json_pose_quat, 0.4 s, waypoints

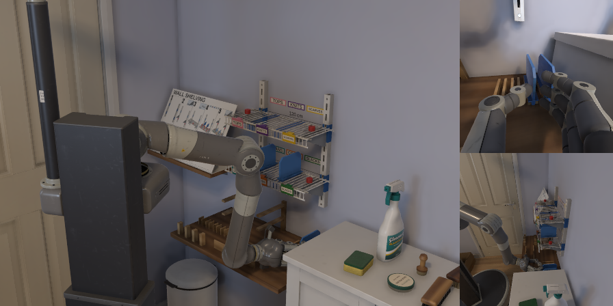R 525 -444 65, 70 -69 -20, -70 -71 1, 15, tips 0 -20 176, 30 18 178, 0 18 178, -30 18 178. Base. Camera -1366 -697 1131, 91 25 -34, 26 -97 0
{"arm": {"position": [0.525, -0.444, 0.065], "rotation": [0.241, 0.718, -0.292, 0.583], "gripper": 0.015, "thumb": [0.000, -0.020, 0.176], "index": [0.030, 0.018, 0.178], "middle": [0.000, 0.018, 0.178], "ring": [-0.030, 0.018, 0.178]}, "base": [0.000, 0.000, 0.000]}

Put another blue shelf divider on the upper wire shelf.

{"arm": {"position": [0.543, -0.454, 0.066], "rotation": [0.241, 0.719, -0.293, 0.583], "gripper": 0.014}}
